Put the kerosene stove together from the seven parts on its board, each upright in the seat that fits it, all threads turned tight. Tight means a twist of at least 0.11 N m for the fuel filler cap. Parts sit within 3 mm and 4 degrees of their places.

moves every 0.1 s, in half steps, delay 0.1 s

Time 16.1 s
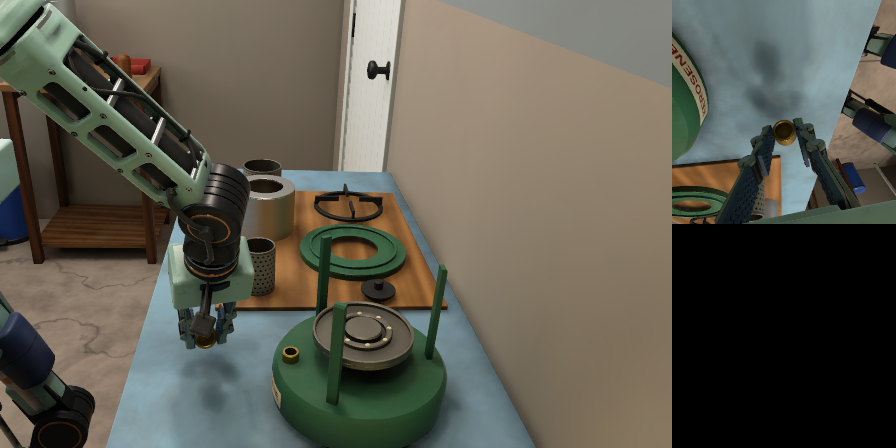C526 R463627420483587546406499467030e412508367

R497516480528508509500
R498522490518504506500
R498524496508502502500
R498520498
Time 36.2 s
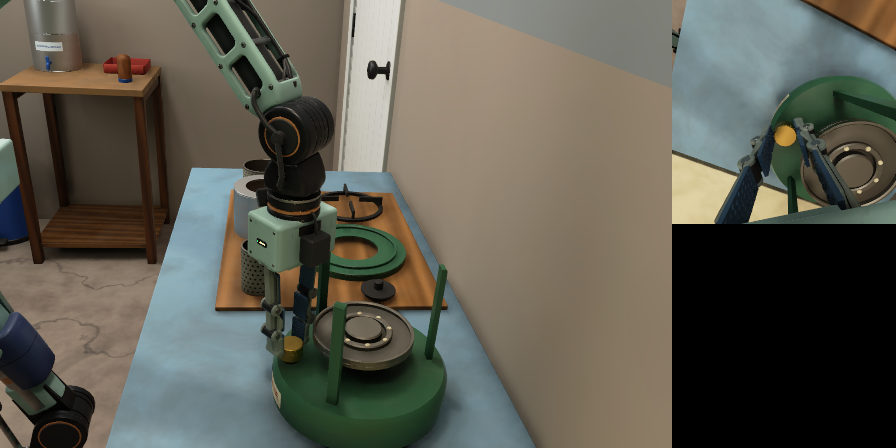C526 R493616410500600500570500572035e435487435

R496498496500404500500
R496498494500384500500
R500500494500382500500
R502500494500382500500
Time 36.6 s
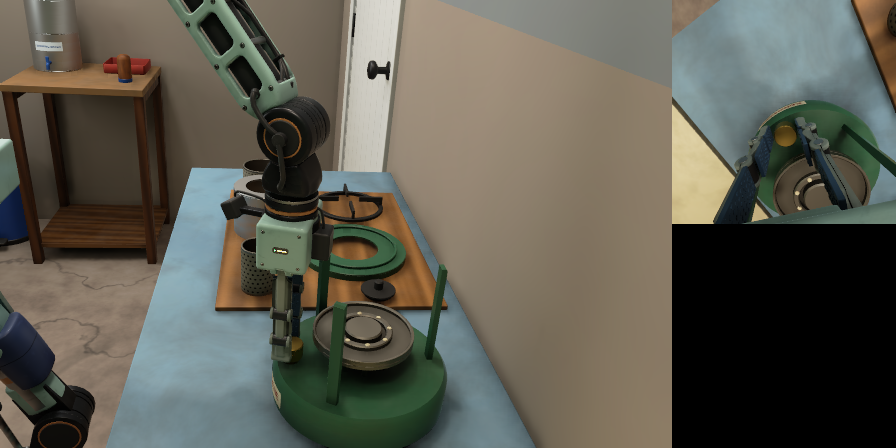C526 R493617409500600500495500600036e433486426

R502498494500382500500
R504498494502382500500
R506500496502392500500e495504464
R504500496500434500500
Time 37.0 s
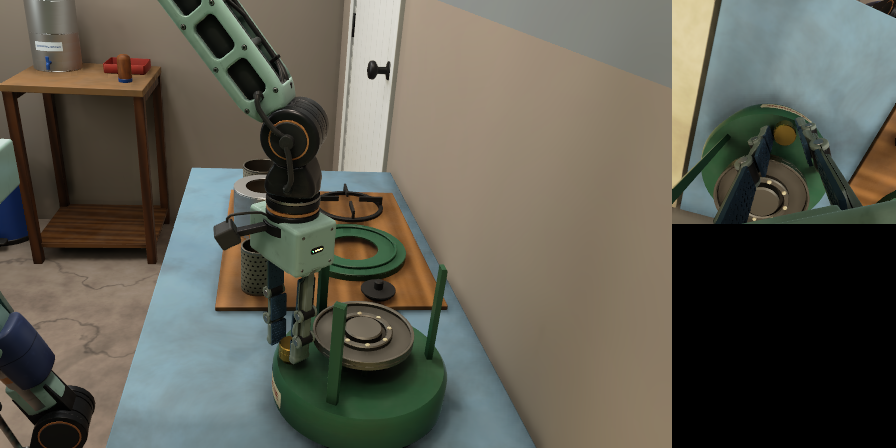C526 R494616408500600500421500561036e431486417

R500500500500476500500
R500500500500496500500
hold
R500500500500502500486
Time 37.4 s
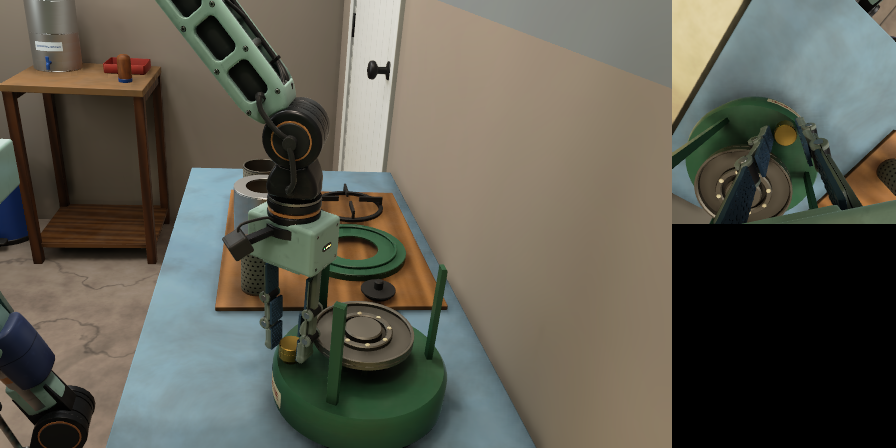C526 R494616407500600500415500552036e431486416

R498500502500504500500
R498500502500516500500
R498502502500556500500
R496502504500596500500
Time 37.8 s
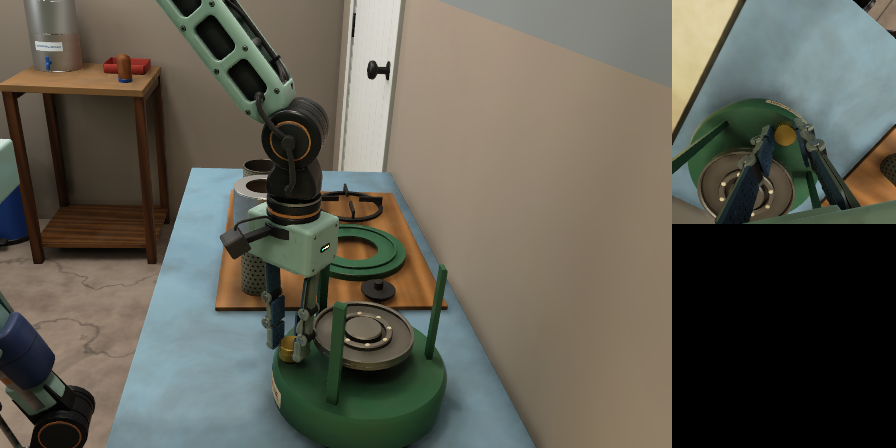C526 R493616408500600500426500568030e432486418

R496502506500614500500
R498502506500618500500
R498502506500618500500
R500502506500616500500
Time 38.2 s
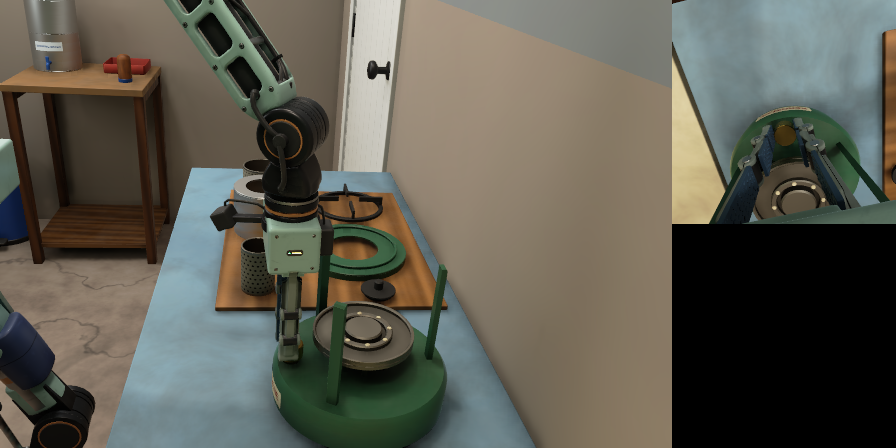C526 R493616409500600500505500600029e433486427

R502502506498616500500
R502502506498610500500
R502502504500570500500
hold
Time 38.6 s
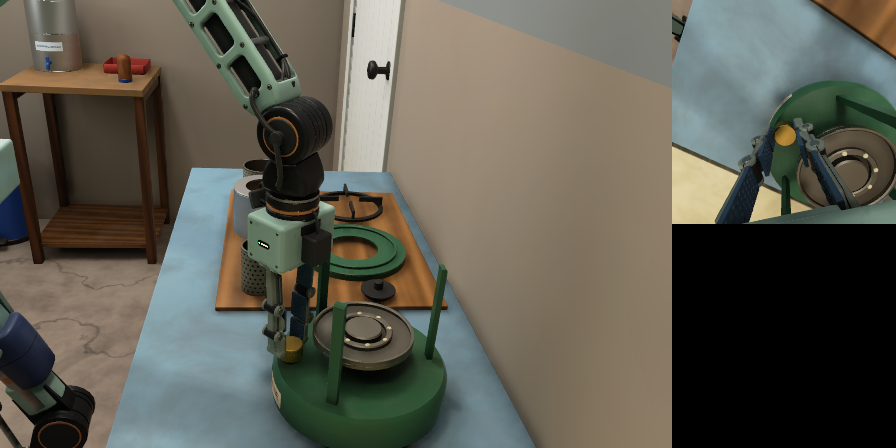C526 R493616410500600500570500571029e435487435

hold
R500502500500500500500
hold
R500502500500498502510
R500502500500496502507
R498502500500484500500
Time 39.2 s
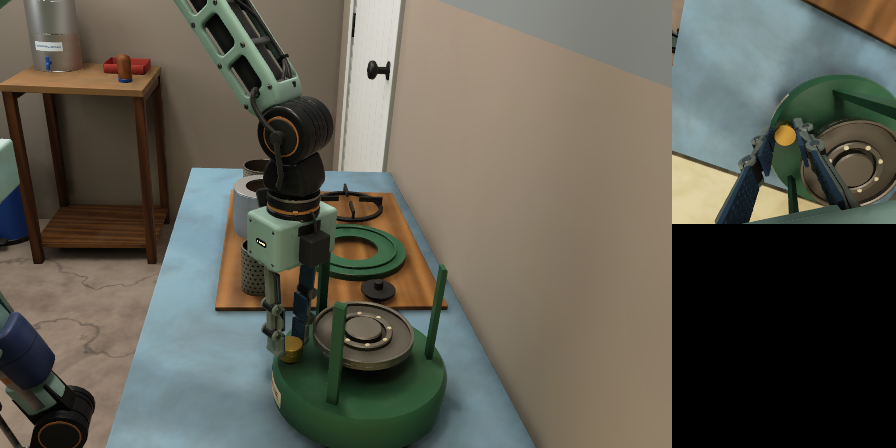C526 R493617410499600500571500570032e435488435

R498498496500444498500
R498498494500404500500
R498500494500386500500
R500500494500382500500
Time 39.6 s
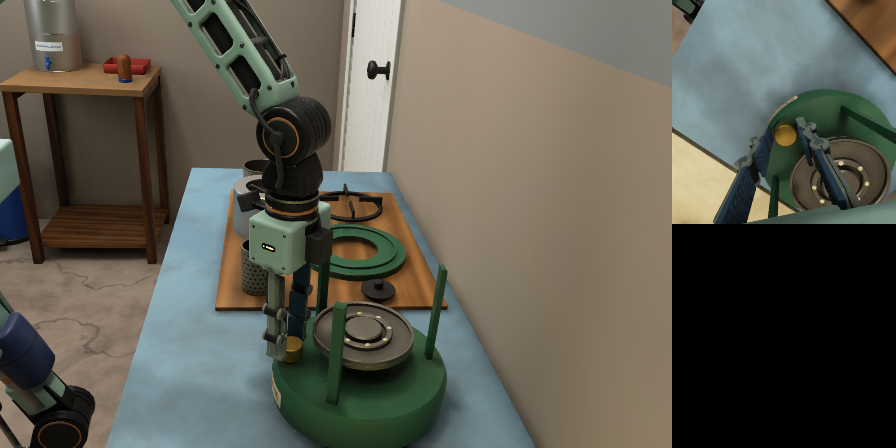C526 R493617409500600500528500596037e433486428

R500498494500384500500
R502498494500382500500
R504500494500382500500
R506500496500392500500
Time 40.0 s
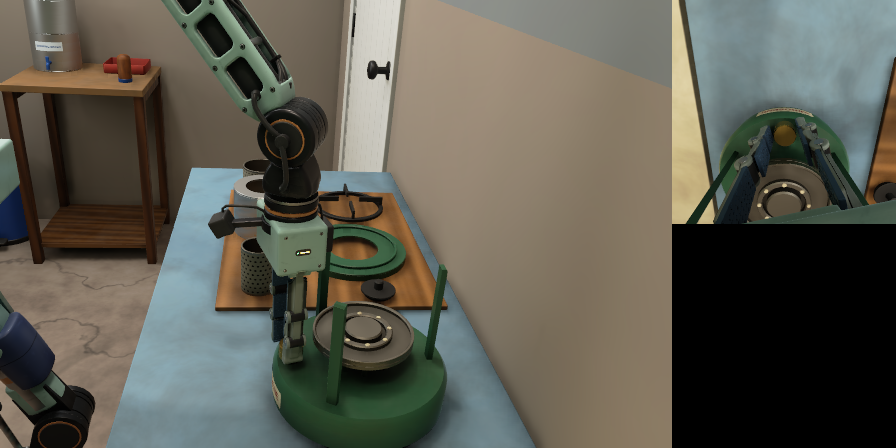C526 R493616408500600499443501582037e432486419

R504500498500432500500
R502500498500476500500
hold
hold
